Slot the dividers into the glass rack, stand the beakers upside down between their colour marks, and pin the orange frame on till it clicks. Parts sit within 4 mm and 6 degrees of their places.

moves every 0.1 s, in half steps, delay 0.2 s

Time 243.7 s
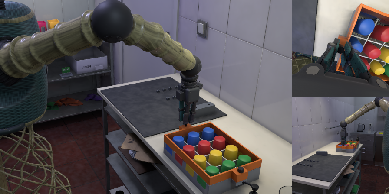C526 R539676569501600499545499411018e472556492

R500540500
R500532502e510520500
R500528502
R500520502
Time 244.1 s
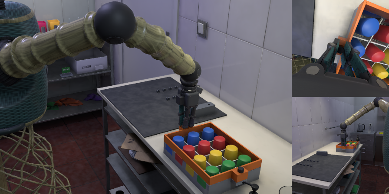C526 R539680569501600500545499411018e473558493

R500512502
R500504502
R500498502
R500496502
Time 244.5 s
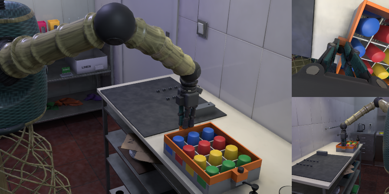C526 R539680569501600500545499411018e473558493

hold
hold
R500496504500500500512
hold
